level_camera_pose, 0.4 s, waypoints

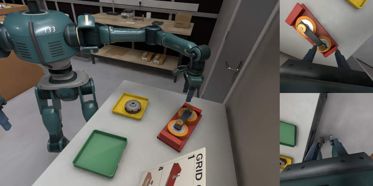R -436 377 283, -1 100 0, -97 -1 -25, 51. L 244 417 534, 0 100 1, 5 -1 100, 60. Base. Camera 583, 3 61 79, 100 -4 0
R391594321499600500403499475051 L561604383500600501505499600060 B500500500

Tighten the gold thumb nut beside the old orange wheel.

L546600390500600501504499600060
